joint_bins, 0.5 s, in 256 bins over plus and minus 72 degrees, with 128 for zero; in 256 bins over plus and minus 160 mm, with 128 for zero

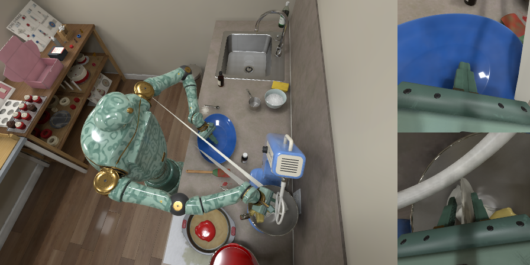R joints 82 10 -74 36 61 -59 72, 769 -183 1071, 71 -6 -71, -28 -94 -20, 31. L joints 61 59 -99 124 22 -50 -99, 428 174 932, 62 -36 -70, -51 -86 -1, 0. Torso joints 412. Base. Camera 561 -365 2130, -19 44 -88, 98 18 -12

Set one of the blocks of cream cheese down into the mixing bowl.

128 132 128 136 128 123 133 117 128 128 128 128 128 128 128 0 128 128 128 128
